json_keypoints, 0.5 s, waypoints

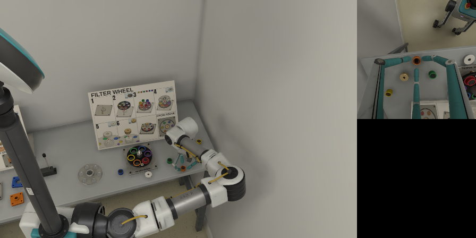R 519 -383 31, 0 0 -100, 24 97 0, 37, tips 0 -25 199, 21 12 200, -22 13 199. Base. Camera -454 -385 1531, 64 3 -76, 8 -100 4
{"arm": {"points": [518.8, -383.4, 151.2, 511.9, -410.8, 31.2, 525.3, -355.6, 31.3], "thumb": [0.0, -24.7, 199.5], "index": [21.4, 12.2, 199.6], "middle": [-21.8, 12.5, 199.2]}, "base": [0.0, 0.0, 0.000]}

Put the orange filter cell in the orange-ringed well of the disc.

{"arm": {"points": [518.5, -382.5, 137.9, 511.7, -410.9, 18.0, 525.4, -354.8, 17.8], "thumb": [0.0, -24.8, 199.4], "index": [21.8, 12.7, 199.7], "middle": [-22.1, 12.5, 199.3]}, "base": [0.0, -0.5, 0.000]}
